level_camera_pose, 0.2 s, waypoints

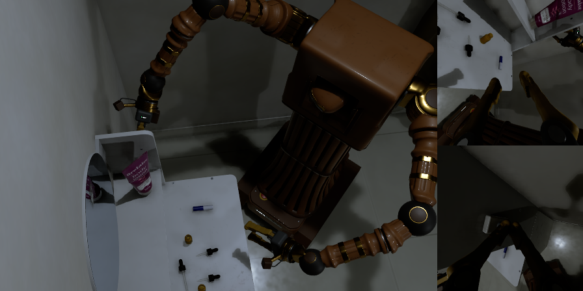R -228 1231 588, -28 68 -68, -10 68 73, 0. L 133 1303 330, -74 44 51, -25 -88 40, 36. Camera 1475, 2 90 43, 100 -2 0
R443808397472568432490568573000 L533826333426544551475412540036

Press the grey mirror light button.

R443807395471568433490568573000
